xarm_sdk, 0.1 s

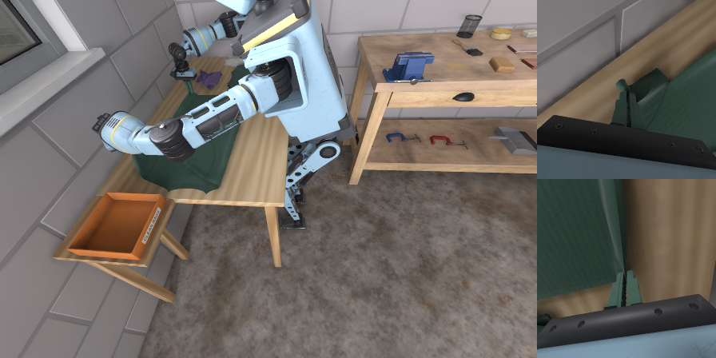R 606 -245 847, 4 0 -100, 100 0 4, 4. L 690 264 876, 35 -41 -84, -77 -63 -2, 3. Base. Camera -24 893 1481, 13 -62 -77, -99 -11 -8
right.set_servo_cartesian([606.4, -244.5, 846.9, 177.9, 0.1, 89.7])
right.set_gripper_position(33)
left.set_servo_cartesian([689.5, 264.3, 876.0, -178.6, -32.6, -51.5])
left.set_gripper_position(24)
base.move(0.0, 0.0, 0.0)

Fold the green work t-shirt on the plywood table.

right.set_servo_cartesian([598.8, -244.4, 856.9, 176.3, 0.0, 89.7])
right.set_gripper_position(0)
left.set_servo_cartesian([669.3, 264.8, 896.1, -178.1, -31.6, -59.3])
left.set_gripper_position(0)
base.move(0.1, 0.0, 0.0)
